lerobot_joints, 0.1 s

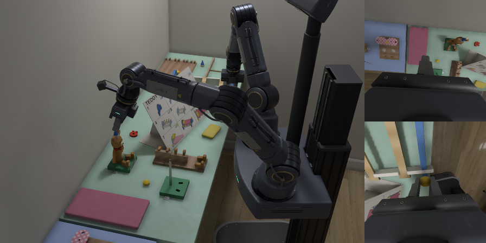R joints 40 17 -44 111 15 38 8, 134 -563 90, 0 0 -100, -99 16 0, 26. L joints -9 37 20 60 -34 74 12, 616 103 353, 33 -9 -94, -26 -96 0, 0. Torso joints 461. Base. Camera 413 1288 1191, -1 -82 -57, -100 2 0
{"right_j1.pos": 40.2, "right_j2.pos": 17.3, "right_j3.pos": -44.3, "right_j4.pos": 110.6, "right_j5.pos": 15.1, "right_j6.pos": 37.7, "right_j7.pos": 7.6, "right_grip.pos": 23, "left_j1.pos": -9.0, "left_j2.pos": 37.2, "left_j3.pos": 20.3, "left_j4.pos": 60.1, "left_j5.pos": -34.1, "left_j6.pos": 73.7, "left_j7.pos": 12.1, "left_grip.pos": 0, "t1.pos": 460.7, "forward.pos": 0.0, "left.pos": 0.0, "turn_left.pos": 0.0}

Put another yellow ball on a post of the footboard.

{"right_j1.pos": 40.6, "right_j2.pos": 18.0, "right_j3.pos": -43.9, "right_j4.pos": 110.7, "right_j5.pos": 15.6, "right_j6.pos": 37.1, "right_j7.pos": 7.3, "right_grip.pos": 0, "left_j1.pos": -9.0, "left_j2.pos": 37.3, "left_j3.pos": 20.3, "left_j4.pos": 60.0, "left_j5.pos": -34.1, "left_j6.pos": 73.9, "left_j7.pos": 12.1, "left_grip.pos": 0, "t1.pos": 460.1, "forward.pos": -0.1, "left.pos": 0.0, "turn_left.pos": 0.0}
